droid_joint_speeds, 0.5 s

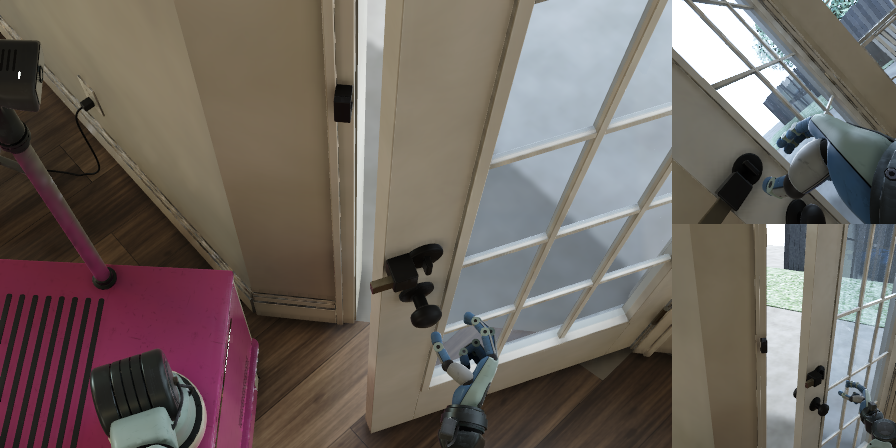R joints -112 -72 -72 103 13 45 11, 787 -24 1101, -51 86 0, 85 51 9, 40, tips 12 13 104, 20 65 106, 6 65 105, -8 33 55, -18 32 50. Camera 663 -470 2322, -4 45 -89, 100 6 -2

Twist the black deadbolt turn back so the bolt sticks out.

done
